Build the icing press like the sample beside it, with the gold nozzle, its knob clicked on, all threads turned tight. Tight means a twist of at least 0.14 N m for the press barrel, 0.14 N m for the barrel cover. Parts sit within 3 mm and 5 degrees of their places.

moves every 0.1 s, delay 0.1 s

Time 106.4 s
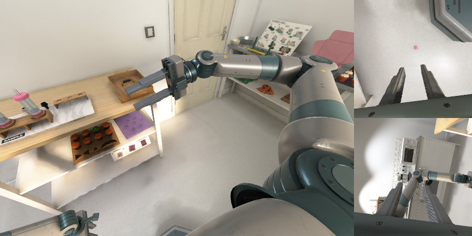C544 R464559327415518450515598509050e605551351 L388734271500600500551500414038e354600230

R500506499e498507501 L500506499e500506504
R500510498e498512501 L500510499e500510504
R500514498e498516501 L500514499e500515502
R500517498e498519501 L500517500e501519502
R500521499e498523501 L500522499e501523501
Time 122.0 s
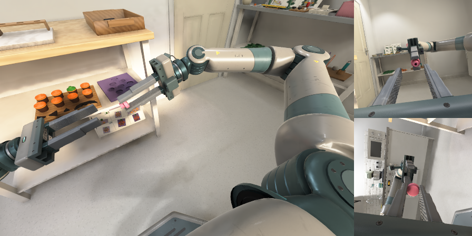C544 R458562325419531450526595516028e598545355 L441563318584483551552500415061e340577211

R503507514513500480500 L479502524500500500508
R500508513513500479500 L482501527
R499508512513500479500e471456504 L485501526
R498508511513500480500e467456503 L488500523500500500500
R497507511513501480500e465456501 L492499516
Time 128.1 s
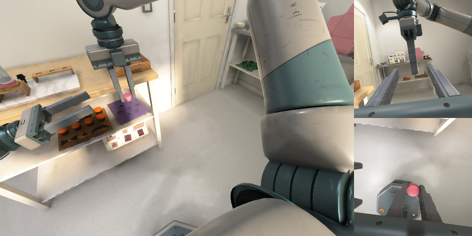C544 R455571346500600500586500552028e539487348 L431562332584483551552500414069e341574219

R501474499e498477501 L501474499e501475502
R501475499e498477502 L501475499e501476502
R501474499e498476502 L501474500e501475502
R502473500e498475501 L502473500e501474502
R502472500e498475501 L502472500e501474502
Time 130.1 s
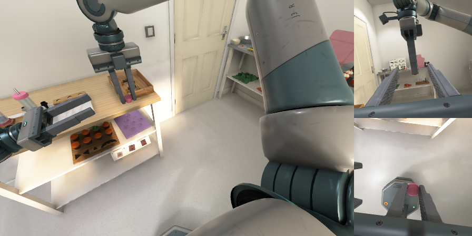C544 R455573346500600500586500552028e538489348 L431565332584483551552500414069e342576219

hold
R502498499
hold
hold
hold
hold
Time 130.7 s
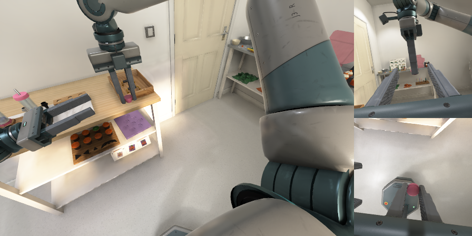C544 R455573346500600500586500552028e539488348 L431564331584483551552500414069e342575218

B501501500
B505505500
L501499500 B511511500
B517517500
B522522500
B526527500
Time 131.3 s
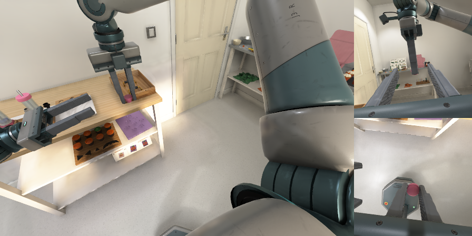C544 R455573346500600500586501552028e536488349 L430564332584483551552500414069e339576219

B531531499
B535535499
B539539500
B542543500
R499499499 B546546500
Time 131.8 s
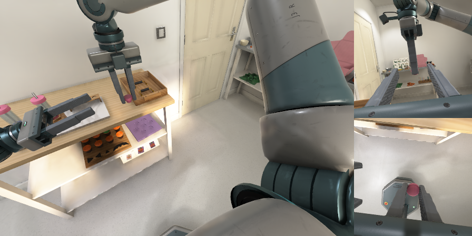C544 R455573346500600500586500552028e535488349 L430564332584483551552500414069e338575220

B548548499
B550550499
B551551499
B552552500
B552552500
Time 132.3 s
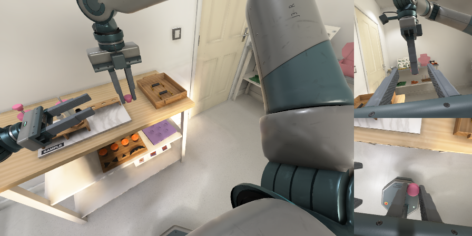C544 R455573346500600500586500552028e535488349 L431564332584483551552500414069e338575219

B552552500
B551551499
B550550499
B547548500
B545545500
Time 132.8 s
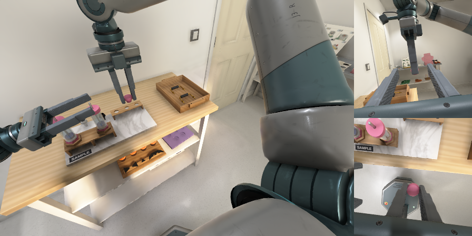C544 R455573345500600500586500552028e539488348 L431564332584483551552500414069e342575218

B541541500
B538538500
B534534500
B530529499
B524524499
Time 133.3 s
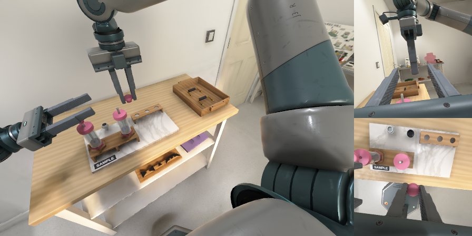C544 R455573345500600500586500552028e538488348 L431564331584483551552500414069e340575219

B519520500
B514515500
B509509500
hold
hold
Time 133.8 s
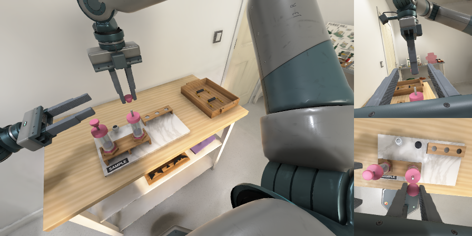C544 R455573345500600500586500552028e540488348 L431564331584482551552500414069e343575218

hold
hold
hold
hold
hold
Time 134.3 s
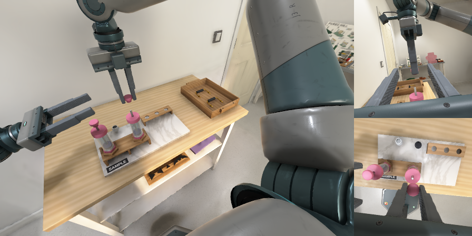C544 R455573346500600500586500552028e538488348 L431564332584483551552500414069e342575219

hold
hold
R501503500
R499509502
R498518503
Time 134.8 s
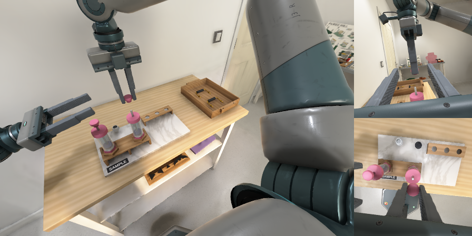C544 R455573346500600500586500552028e538489348 L431564332584483551552500414069e342575219

R498524503
R499523502
R500517501
R501509500
hold
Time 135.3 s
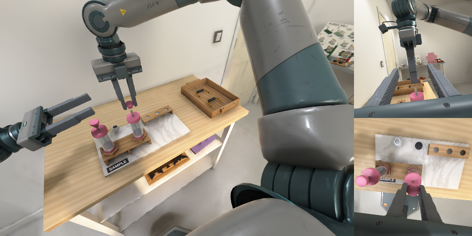C544 R454582347500600500586500552028e536493351 L431564332584483551552500414069e342575218

hold
hold
R501503499
R501507499
R502509499
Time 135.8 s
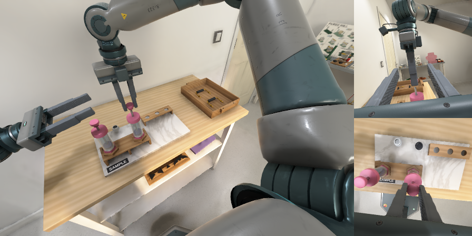C544 R454584347500600500586500552028e536493351 L431564332584483551552500414069e342575219

R502509499
hold
hold
R501500500
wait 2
R501503500
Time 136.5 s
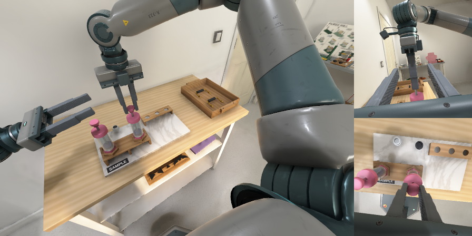C544 R454586347500600500586500552028e536494352 L431564332584483551552500414069e342575218

R501506499
R501509499
R501510499
R501514500
R502517500499500499500
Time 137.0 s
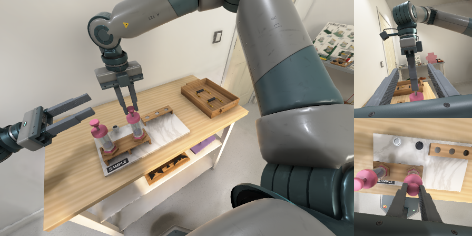C544 R453587347500600500586500552028e535495353 L431564332584483551552500414069e342575219

R502517500
hold
hold
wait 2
R502508500
R502500500
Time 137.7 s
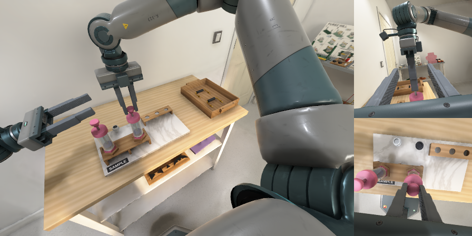C544 R453587348500600500586500552028e534496353 L430564332584483551552500414069e341576220

R502496500
R502492499e500495497
R503492498
hold
hold
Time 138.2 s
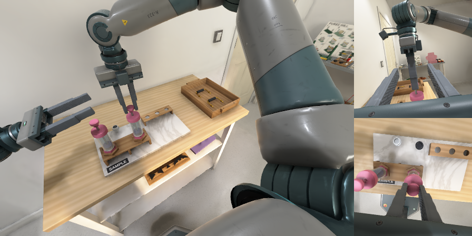C544 R454585347500600499586500552028e535494351 L431564332584483551552500414069e342575218

hold
hold
hold
hold
hold
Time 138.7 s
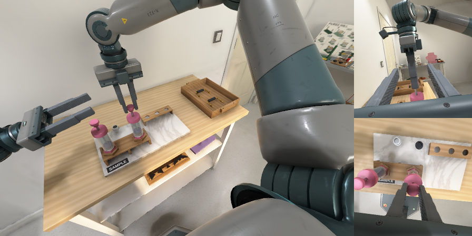C544 R454585347500600499586500552028e535494351 L431564332584483551552500414069e342575218

R501503499
R501506500500500500518
R501507500
hold
hold
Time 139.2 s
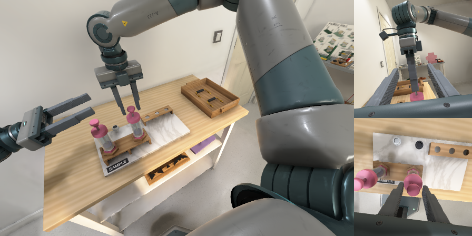C544 R454587347501600499586500552046e535495352 L431564332584483551552500414069e342575218

R501498499 L501499499
R502494499 L498498496
R502488499 L495496492
R503477500 L489493487
R505467500 L486491483
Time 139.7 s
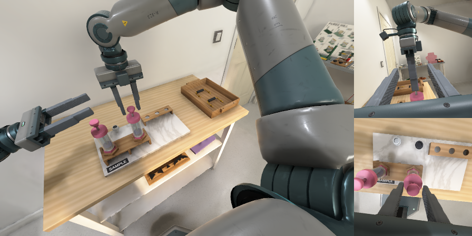C544 R454585347500600499586500552046e536493351 L429564330584483551552500414069e341574216

R510462502 L483490480
R516462505 L482489479
R526466511 L482489479
R535469516e534493496 L483490481
R539474519e537496497 L486492484
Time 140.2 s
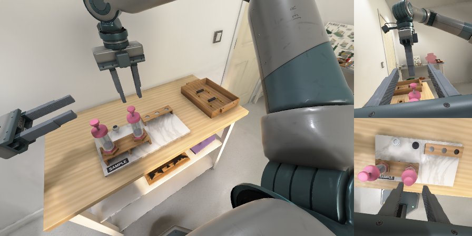C544 R458572349500600499586500552046e542489349 L422560323584483551552500414069e340572208

R538477519e535498498 L490493487
R530484515e526501500 L494495491
R521489511e517501500
R511495505
R505497502
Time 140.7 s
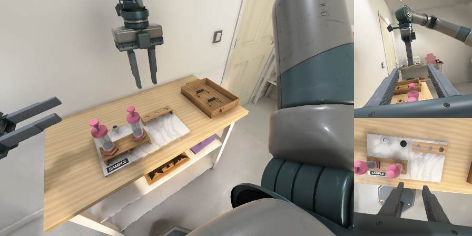C544 R471563356500600499586500552046e556488348 L417558318584483551552500414069e338569202

hold
hold
hold
hold
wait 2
L502499500
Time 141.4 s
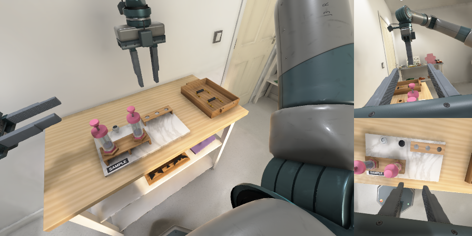C544 R473563357501600499586500552046e557488348 L417558318584483551552500414069e339569201

hold
hold
L502499499
hold
hold
hold
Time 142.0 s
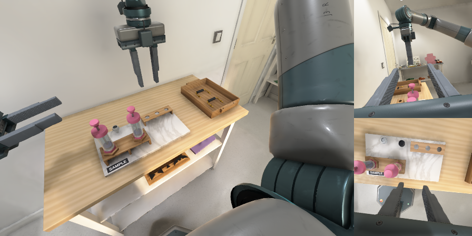C544 R473563357501600499586500552046e557488348 L418558318584483551552500414069e339569202

hold
hold
hold
hold
hold
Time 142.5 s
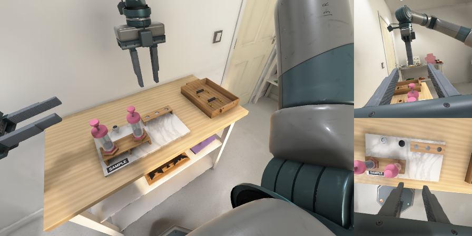C544 R473563357501600499586500552046e557488348 L418558318584483551552500414069e339570202

done
